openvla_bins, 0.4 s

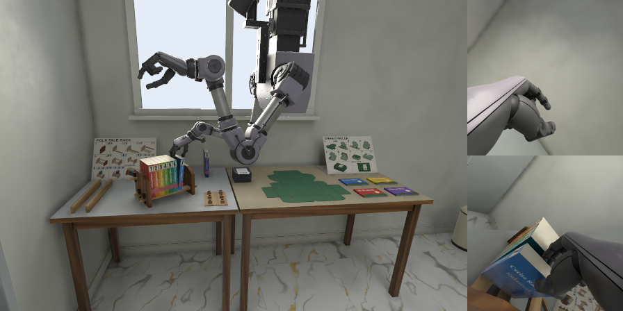R -331 10 1469, -32 88 35, -76 -2 -65, 29, tips 15 24 124, 22 69 126, 5 68 125, -12 42 56, -28 40 51. L -282 -241 793, -76 65 -7, 62 75 22, 12, tips 15 -27 124, 22 -65 126, 5 -43 74, -11 -40 66, -27 -38 59. Base. Camera 1438, 2 -96 -28

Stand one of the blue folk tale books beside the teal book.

126 126 126 128 128 128 97 128 129 129 128 128 128 128 129 128 128 127 133 128 127 132 128 128 128 128 128 128 33 128 128 128 128 128 128 128 128 128 128 128 128 128 128 128 128 128 128
